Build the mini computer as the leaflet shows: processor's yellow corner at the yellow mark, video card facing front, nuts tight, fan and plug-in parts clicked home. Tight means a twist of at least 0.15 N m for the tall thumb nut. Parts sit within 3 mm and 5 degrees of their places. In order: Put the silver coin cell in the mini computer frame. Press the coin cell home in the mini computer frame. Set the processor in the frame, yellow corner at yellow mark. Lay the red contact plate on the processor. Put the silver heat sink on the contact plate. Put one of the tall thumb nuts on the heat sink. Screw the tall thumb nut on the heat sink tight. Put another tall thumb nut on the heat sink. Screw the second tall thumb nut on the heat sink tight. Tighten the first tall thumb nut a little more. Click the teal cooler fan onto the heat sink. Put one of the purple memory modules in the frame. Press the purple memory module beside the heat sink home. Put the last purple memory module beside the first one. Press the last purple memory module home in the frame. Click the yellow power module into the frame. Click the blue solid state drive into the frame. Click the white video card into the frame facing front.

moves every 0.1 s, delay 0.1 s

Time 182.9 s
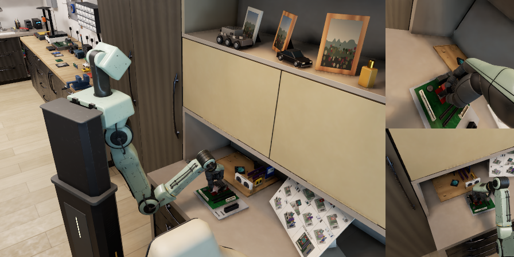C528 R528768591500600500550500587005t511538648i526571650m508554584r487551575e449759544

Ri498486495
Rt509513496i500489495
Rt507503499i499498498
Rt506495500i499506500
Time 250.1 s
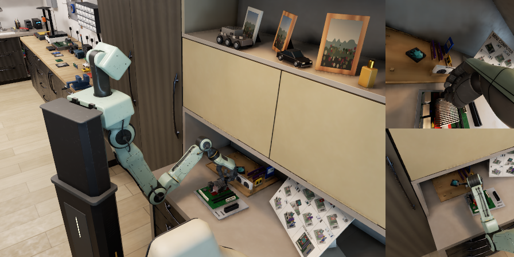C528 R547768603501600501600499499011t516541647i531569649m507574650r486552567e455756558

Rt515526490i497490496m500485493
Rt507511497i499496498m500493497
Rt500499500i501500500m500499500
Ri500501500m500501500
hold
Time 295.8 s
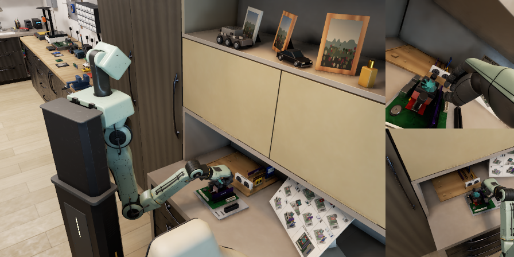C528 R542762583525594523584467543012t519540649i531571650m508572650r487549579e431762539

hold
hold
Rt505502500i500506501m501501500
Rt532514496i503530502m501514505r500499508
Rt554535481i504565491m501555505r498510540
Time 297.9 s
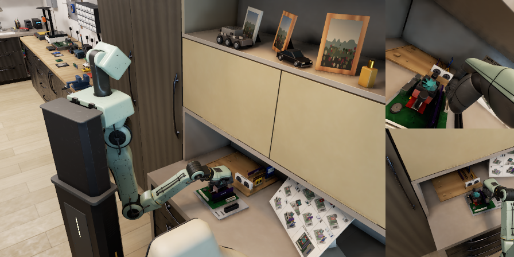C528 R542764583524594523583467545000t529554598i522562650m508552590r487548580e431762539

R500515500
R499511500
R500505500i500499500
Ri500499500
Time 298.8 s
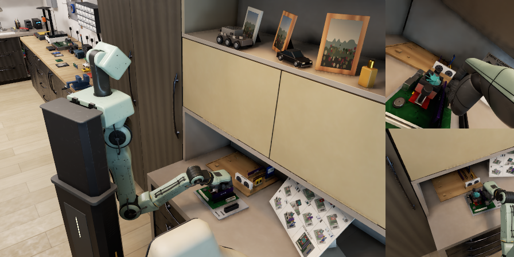C528 R542769583524594523583467545000t527553596i523557649m508552590r487548580e428762538

hold
hold
R499504501
R499508501
R500509500
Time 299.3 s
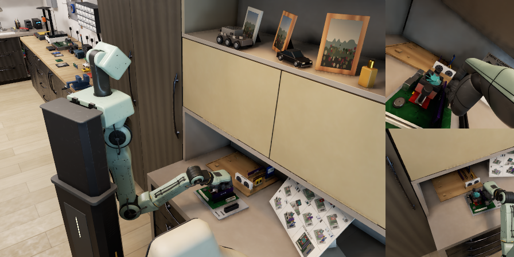C528 R541769583524594523583467545000t527552597i523556649m508552590r487548580e428762538

R500507500
R500506500
R500506500
hold
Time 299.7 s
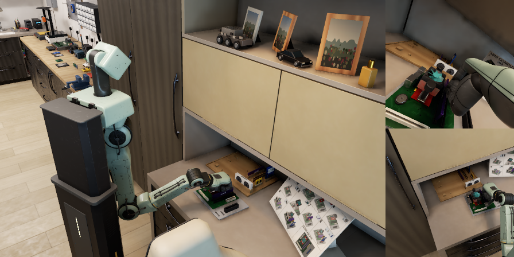C528 R541772583525594523583467545000t527552597i523556649m508552590r487548580e427762538

Ri499503501
hold
hold
R500508501
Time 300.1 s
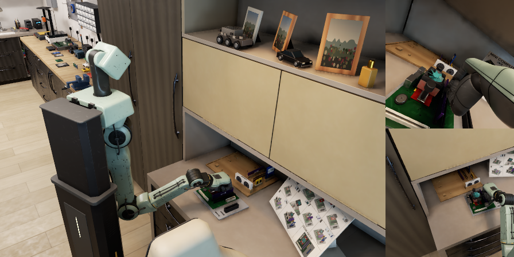C528 R541772583525594524583467545000t527552597i523557649m508552590r487548580e426762538

R500511501
R500514500
R501517500
R501520501
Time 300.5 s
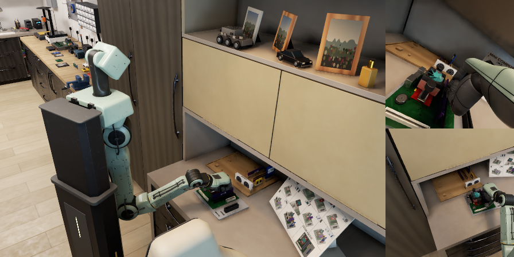C528 R541772583526593524583466544000t527552597i523558649m508552590r487548580e426762538

R500523501
hold
R501521501
R502514501
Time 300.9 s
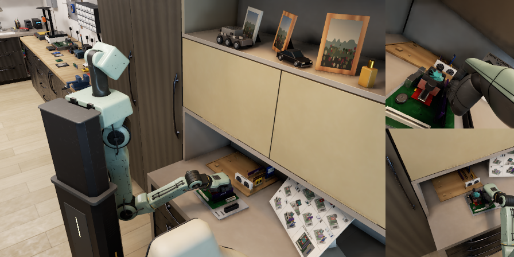C528 R541773583527593525582464544000t527552597i523557649m508552590r487548580e425762538

R502507501
R501499501
R501493501
R501492501
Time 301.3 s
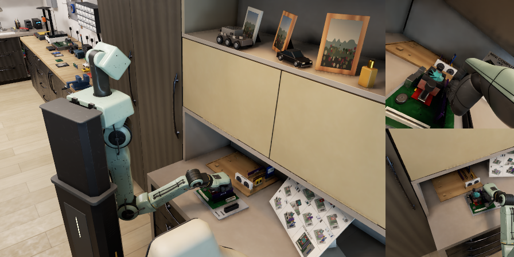C528 R541773583525594524583467545000t527552597i523558649m508552590r487548580e426762538

Ri500500499
hold
hold
R500492500i500502501
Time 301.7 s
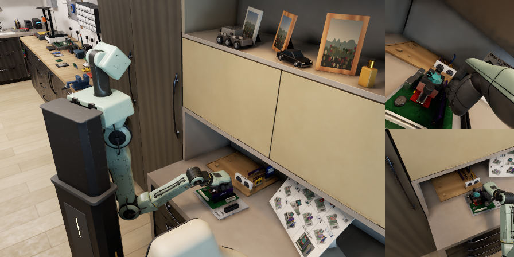C528 R541771583524594523583467545000t527552597i523557649m508552590r487548580e427762538

R500483500
R500479500i500502501
R500481500i499500500
R500489500
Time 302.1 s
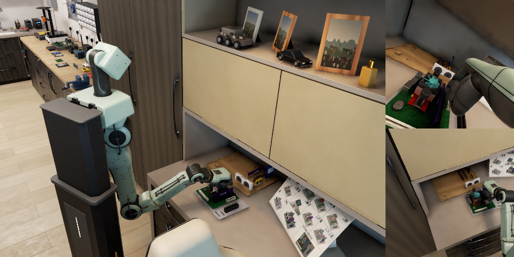C528 R541763583525594523583467545000t527553597i523558649m508552590r487548580e431762539

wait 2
Ri500501500
Rt500501509i499510503m500500505
Rt498491534i499530506m499506526
Rt495464550i502547504m499533551
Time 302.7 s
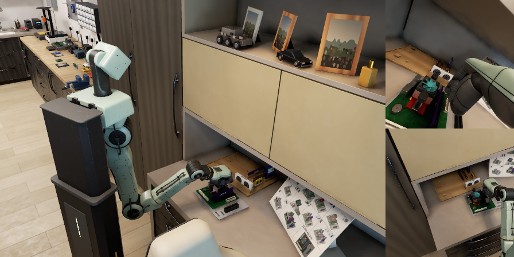C528 R541762583524594523583467545000t527553602i523563651m507552594r487548580e432762539

Rt494442540i507552499m500563551
Rt495445516m502559529
Rt498469500i506521495m502540507
Rt499487497i503509498m501518500
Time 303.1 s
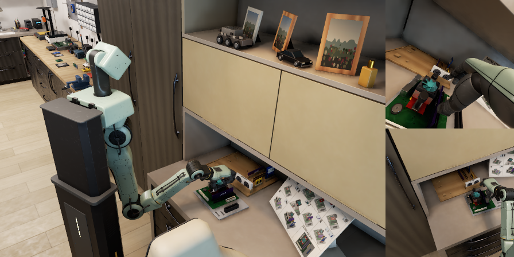C528 R541762583524594523583467545093t520500650i528617651m507608650r487548580e432762539

Rm500508500
hold
hold
hold
hold
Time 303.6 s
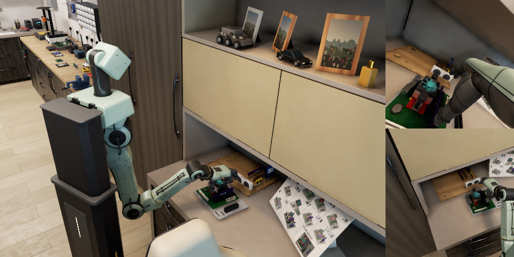C528 R541762583524594523583467545115t519487647i531626649m508626650r487548580e432762539

R503493504501504500500t500504501i500497501m500499500
R506487508502508500500t500509502i500494501m500496500
R510487512502510499500t500512501i500491501m500493500
R512490514503511499500t500512501i500490500m500490500
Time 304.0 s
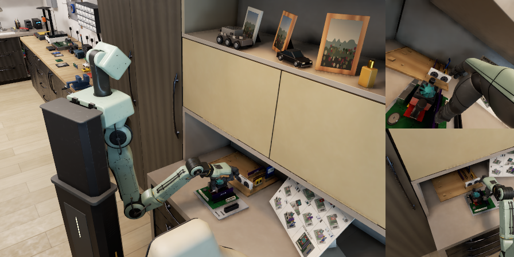C528 R543758585526594523587467537109t519493649i531620650m508623650r487548580e433762540

R514493515503511499500t500511500i500490500m500490500
R515495516503512499500t500510500i500490500m500489500
R515496518503512499500t500510500i500490500m500489500
R515497518504511499500t500511500i500490500m500489500
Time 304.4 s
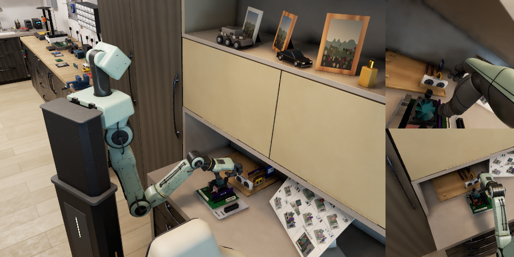C528 R550755592531592522591464520082t520507649i531607650m508609650r487548580e438761542

R516498518504511499500t500510500i500490500m500490500
R516500518504512499500t500509500i500490500m500490500
R516501519504512500500t500508500i500490500m500489500
R516501519503511500500t500508500i500489500m500489500
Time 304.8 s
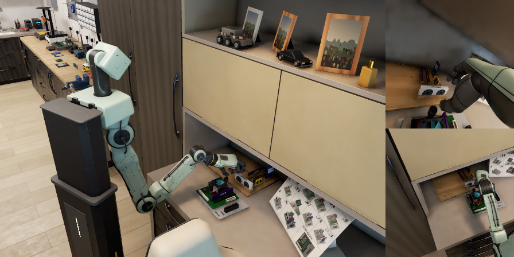C528 R557755600536591522593463501056t519519649i531594650m508596650r487548580e443760547

R516502518503511500500t500509500i500489500m500489500
R515503517504512500500t500510500i500489500m500489500
R515503517504512501500t500510500i500489500m500489500
R515504518504511501500t500511500m500489500
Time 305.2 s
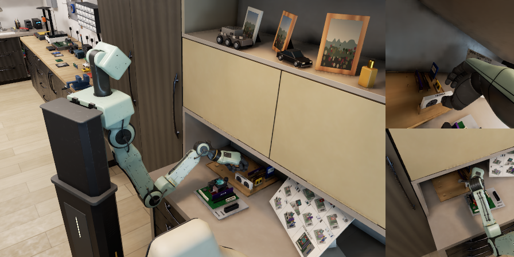C528 R564756608539590520592464482031t519530649i531580651m508581650r487548580e450757554

R515504517503511501500t500505500i500494500m500495500
R515505516503512502500t500505499i500497499m500496499
R515505517503512502500t500503499i500497499m500498499r500500499
R514506516503511502500t500507498i499496499m500496499r500500497
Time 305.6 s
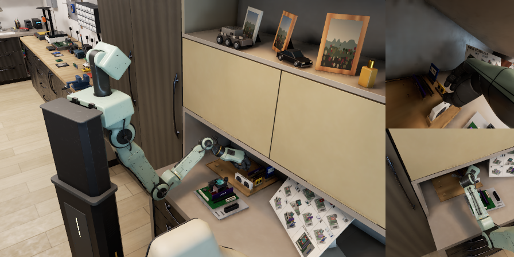C528 R571758615540590518588468464014t520539649i531572650m508573650r487548580e457753562

R513506516503511503500t500499500i500501500m500501500r499500500
R513506514503511503500t500503500i500499500m500499500r499500500
R513506514502511503500t500498501i500502501m500501501r500500502
R512507514502511503500i500501500
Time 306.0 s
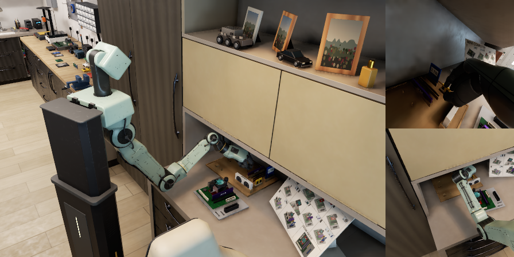C528 R578761622539591514581474447010t520542648i531571650m508572650r486548579e467745574

R512506513502512504500
R511507512502512504500
R510507512501511504500
R509507511501511504500
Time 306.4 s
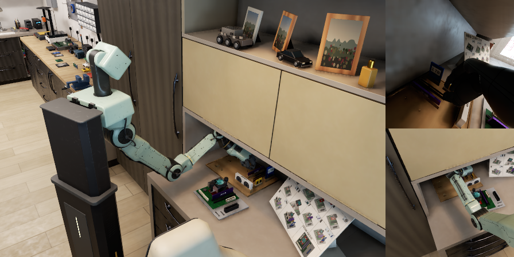C528 R583765628536593510571480433012t520541649i530572650m508572650r486548580e475736583

R509507510501511505500
R508508509500511505500
R507508507500510505500
R506508506500509504500
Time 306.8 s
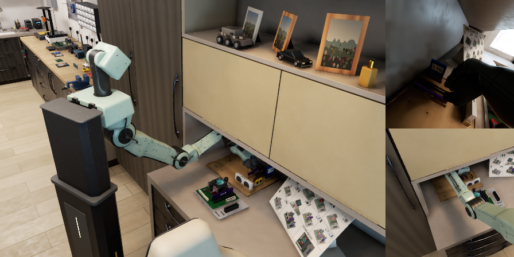C528 R586768631531595506561484422012t520541649i530572650m508572650r486548580e482726590

R503509504500507503500
R501509502500505502500
R500507501
hold
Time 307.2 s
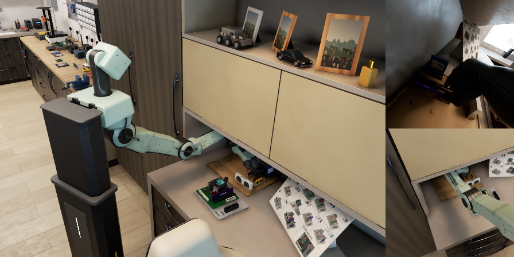C528 R587772632528596503554487417012t520541649i530572650m508572650r486548580e488715596

hold
hold
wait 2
R500505499500499501500
R500511498
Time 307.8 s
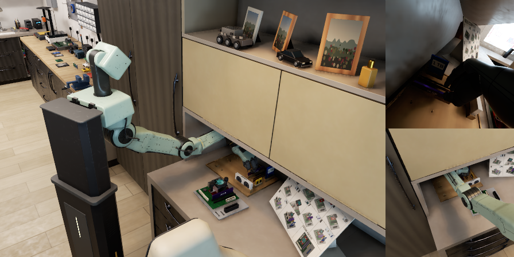C528 R587772633528596503554487417012t520541649i530572650m508572650r486548580e488715596

R500512498
R500510499
R500508500
R500506500
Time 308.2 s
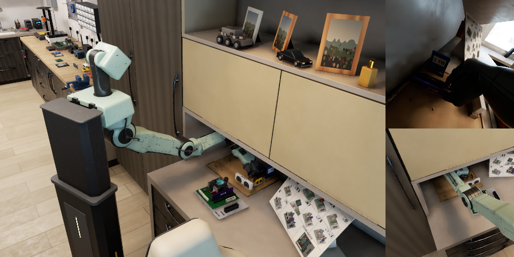C528 R587777632527596503555487417012t520541649i530572650m508572650r486548580e488715596

R500503500
hold
hold
R500500500t500502500i500499500m500498500
Rt500505500i500496500m500495500
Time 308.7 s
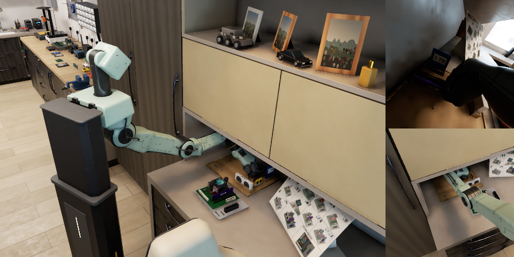C528 R587779632527596503555487417012t520541649i530572650m508572650r486548580e489714596

Rm500494500
Rt500505500i500496500m500494500
Rt500499500i500496500m500497500
Ri500495500m500500499
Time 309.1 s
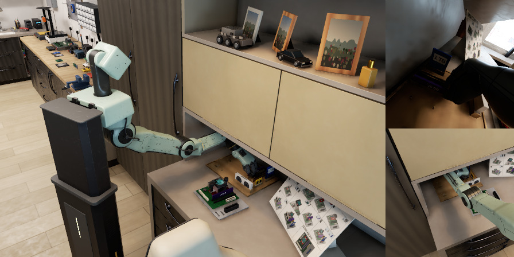C528 R587779632527596503555487417005t520544649i531568650m508567651r486548580e489714596

Rt500507498i500499499m500497498r500500499
Rt501515495i499498498m500494497r500500497
Rt502521493i499495497m499491496r500500496
Ri498493497r500500496
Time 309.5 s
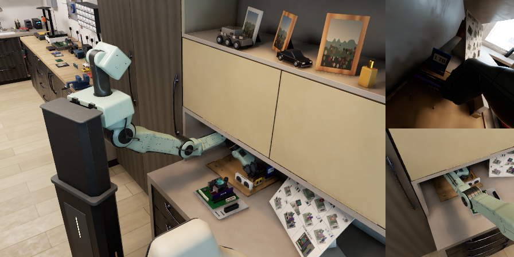C528 R587779632527596503555487417003t520545649i531567649m508567650r486548578e489714596

Rm499490496r500500497
Rr500500497
Rr500500497
Rm499490495r500501497
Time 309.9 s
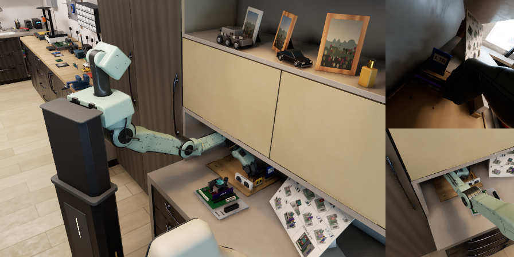C528 R587779632527596503555487417002t519545648i530567649m508566650r486549574e489714596

Rr500501497
hold
R500496500r500501497
R500492500
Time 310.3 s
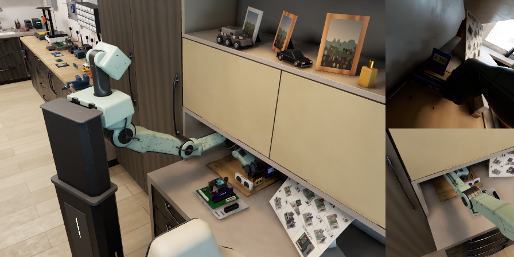C528 R587779632527596503555487417002t519545648i530567649m508566650r486550570e489714596

R500489499
R499488498r500502499
R497486495501500497500
R494484492501500495500
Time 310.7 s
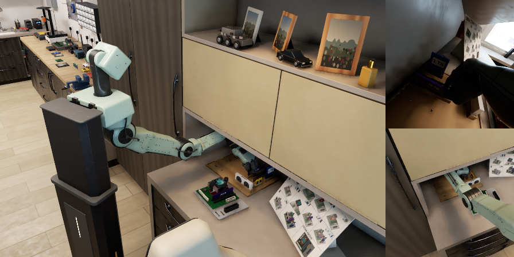C528 R587774632527596503555487417002t520545649i530567649m508565650r486551568e488716595

R492484490501500494500
R490483487501500493500
R487485483502500492500
R485486481502500492500
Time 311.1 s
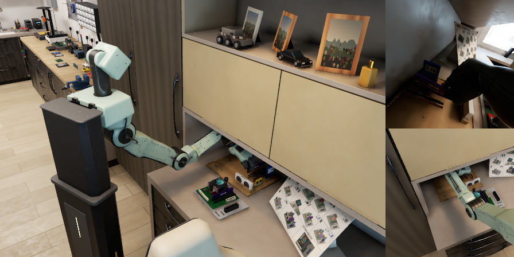C528 R583765625538592506553483417002t520545649i530567649m508565650r486552568e478731587

R484486480502500492500
R480487476501501492500
R475489471501501493500
R472491467501501495500
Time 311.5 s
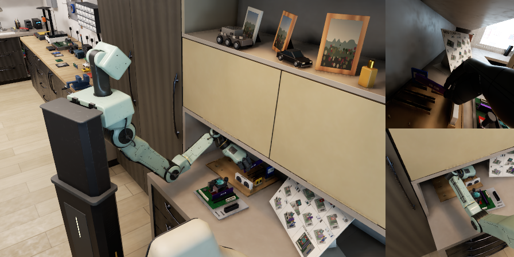C528 R576760617547588508551480416002t520545649i530567649m508565650r486552568e471740580

R469495462501501499500
R469498463
R475501470499500503500
R483503479
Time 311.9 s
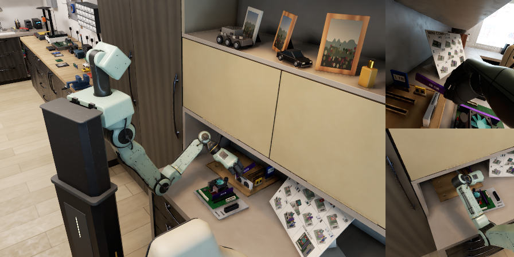C528 R563758601549587509551480416002t520545649i530567649m508565650r486552568e459751568

R492503490499501502500
hold
hold
R500500501
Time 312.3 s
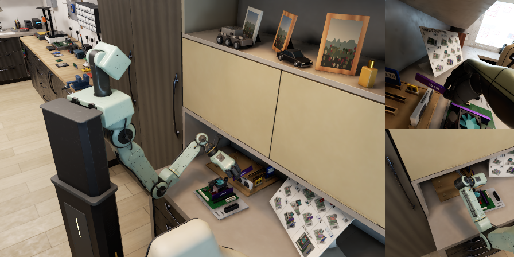C528 R559758597547588508551481416002t520545649i530567649m508565650r486552568e456753565

R500498500
R500493500t501518494e501494500
R500486500e500486500
R500482500e500482500
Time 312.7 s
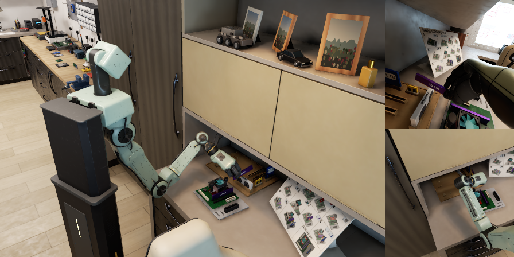C528 R559756597547588508550481416002t520545649i530567649m508565650r486552568e456752565

R500485500e500485500
R500493500e500492500
hold
hold
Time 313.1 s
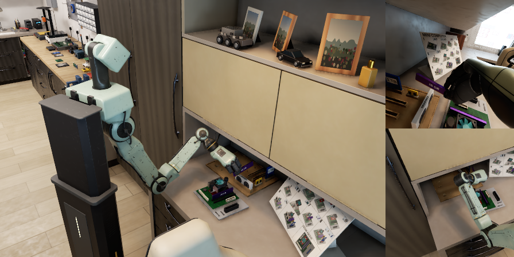C528 R559751597547588508550481416002t520545649i530567649m508565650r486552568e456746565

hold
hold
R492501493500500502500
R485503484500500504500
R478507475499501507500
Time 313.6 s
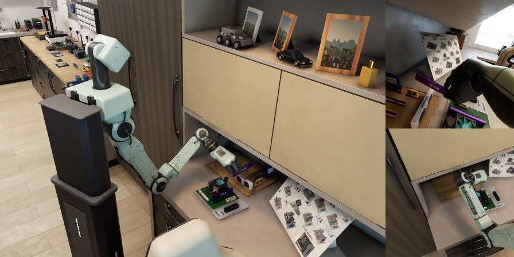C528 R557752595545589508551482416002t520545649i530567649m508565650r486552568e454747563

R473511470497501510500
R471516469496501512500
R471519471495501513500
R474520475494502512500
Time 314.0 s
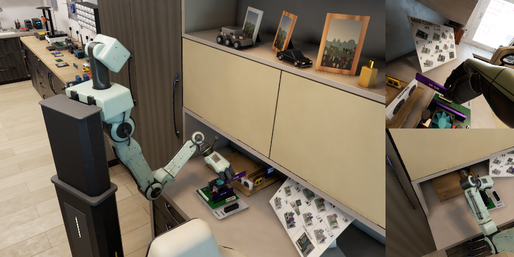C528 R546757584533594504552486416002t520545649i530567649m508565650r486552568e449750558

R478521480494502511500
R486519488495501508500
R493515496497501504500
R498508500498500502500t500518494
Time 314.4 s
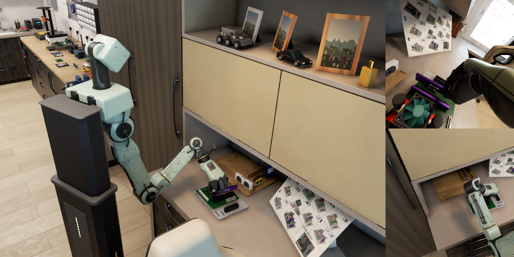C528 R536766575518598496552487416002t520545649i530567649m508565650r486552568e445752553

R499502500499500501500
hold
R500500500
hold
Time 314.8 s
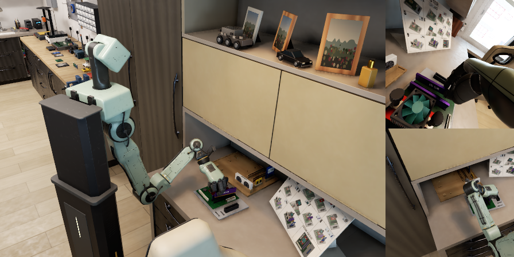C528 R536768575517598495552487416002t519546649i530567649m508566650r486552568e445752553

hold
hold
hold
R501503500501498501500
R502506500502497502500
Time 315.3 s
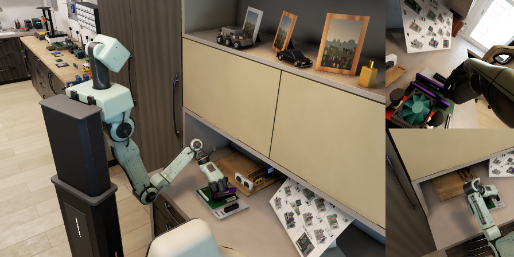C528 R536768575517598495553487416002t519546649i530567649m508566650r486552568e445752553

R502507500
R501506500
R500504500
hold
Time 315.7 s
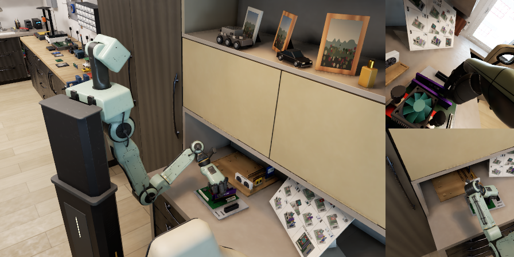C528 R536771575515599497555489417002t519546649i530567649m508566650r486552568e444752552

hold
R500500500
R499500499
hold
R500500500
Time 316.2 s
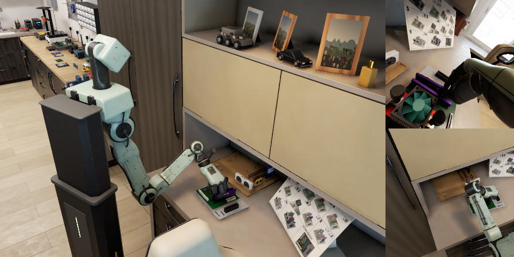C528 R536771575515599497555489417002t519546649i530567649m508566650r486552568e444752552

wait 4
R501500500
hold
Ri500494498
R500500501
hold
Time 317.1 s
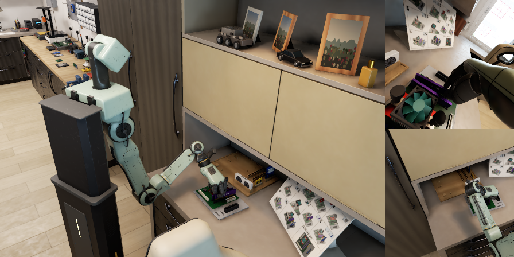C528 R536771575515599497555489417002t519546649i531567649m508566650r486552568e444752552

Rt500513496i499495499m500493497
Rt500504499i499498500m500497499
Rt500499500i499500500m500501500
Ri500501500
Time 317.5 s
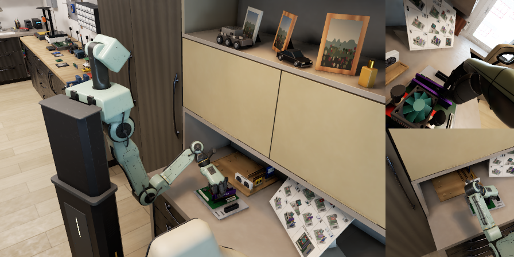C528 R536771575515599497555489417003t519544649i530567650m508566650r486552568e444752552

Ri500502500m500501500
Rt500499500m500501500
Ri500502500m500501500
Ri500501499
